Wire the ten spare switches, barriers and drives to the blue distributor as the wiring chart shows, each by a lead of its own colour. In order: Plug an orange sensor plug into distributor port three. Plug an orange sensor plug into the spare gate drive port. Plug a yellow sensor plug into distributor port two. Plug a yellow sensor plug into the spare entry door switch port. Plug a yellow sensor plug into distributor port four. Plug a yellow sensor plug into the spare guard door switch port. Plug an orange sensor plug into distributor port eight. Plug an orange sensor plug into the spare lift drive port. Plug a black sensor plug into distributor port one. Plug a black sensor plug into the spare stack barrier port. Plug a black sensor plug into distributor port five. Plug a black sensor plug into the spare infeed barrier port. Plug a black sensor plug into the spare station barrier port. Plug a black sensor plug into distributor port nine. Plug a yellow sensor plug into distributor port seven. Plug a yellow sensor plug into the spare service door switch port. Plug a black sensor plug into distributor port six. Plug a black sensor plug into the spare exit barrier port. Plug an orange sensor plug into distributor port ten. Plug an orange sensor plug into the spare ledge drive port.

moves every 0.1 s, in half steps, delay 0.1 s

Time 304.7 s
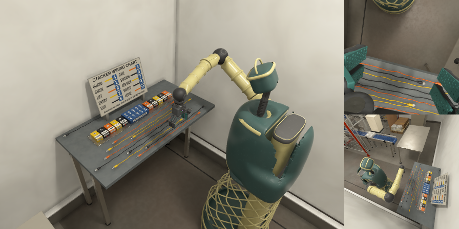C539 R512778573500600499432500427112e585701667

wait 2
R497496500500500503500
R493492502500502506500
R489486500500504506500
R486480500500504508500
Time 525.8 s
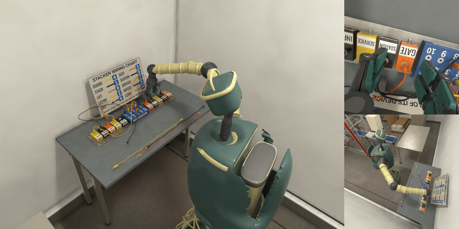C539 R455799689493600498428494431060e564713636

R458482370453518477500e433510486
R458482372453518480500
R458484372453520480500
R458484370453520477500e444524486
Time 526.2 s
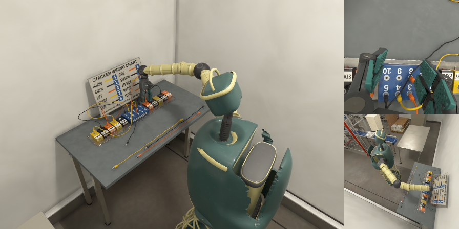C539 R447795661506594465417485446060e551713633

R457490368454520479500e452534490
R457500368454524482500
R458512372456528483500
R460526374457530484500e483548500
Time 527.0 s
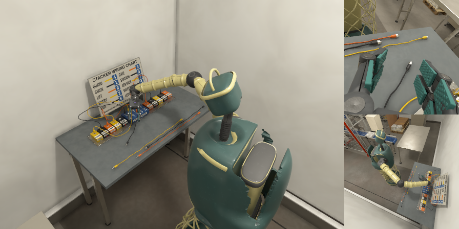C539 R429803607500554416401489493060e539728631

R469566408476538491500
R472558422479532494500
R480544443484524493500
R488528461490516496500
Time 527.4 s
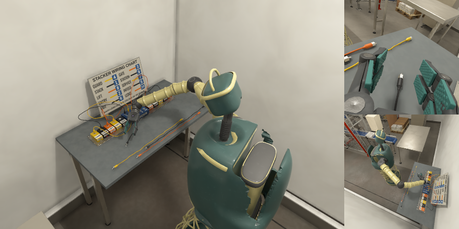C539 R423815590483541411401497517060e541739632

R494514480496510499500
R498504493497504500500e507510501
Re507510501
hold
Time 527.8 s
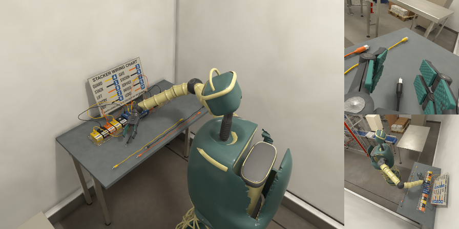C539 R422819585477537410403500524060e542743632

hold
hold
hold
R496510496500498500462
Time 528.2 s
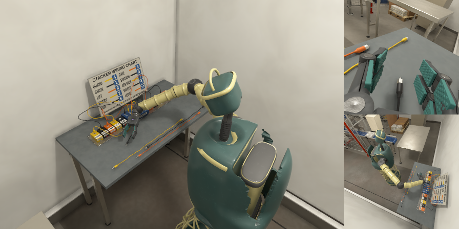C539 R422819585477537410403500524060e542744632

R490522496
R484532493500496500500
R481538493500494500500
R487538493
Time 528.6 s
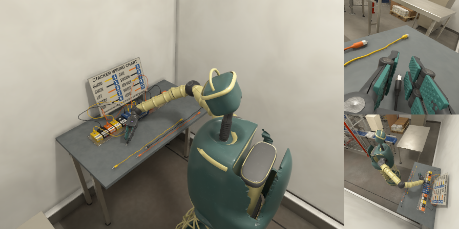C539 R419824584480537409402500522022e538746630

R493532496501498499500
R497524500
R500520497
R500512497
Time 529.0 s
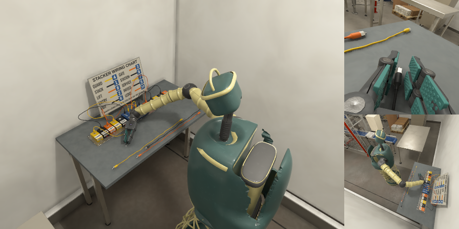C539 R418831584481537409402500520022e533751627

hold
R500502500500500500478
hold
hold
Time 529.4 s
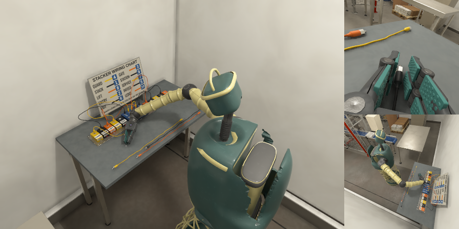C539 R418832584481537409402500520014e532751627

hold
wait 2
R503486508
R505466521e514484508
R507438537501498501500e520466511
